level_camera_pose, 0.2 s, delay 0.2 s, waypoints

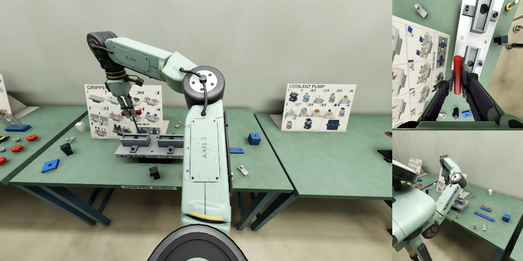R -283 311 484, 0 100 0, 14 0 -99, 15. Base. Head 1 41. Camera 539, 0 65 76, 100 0 0
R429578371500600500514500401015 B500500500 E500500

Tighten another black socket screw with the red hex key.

R429576371500600500483500401000 B501501500
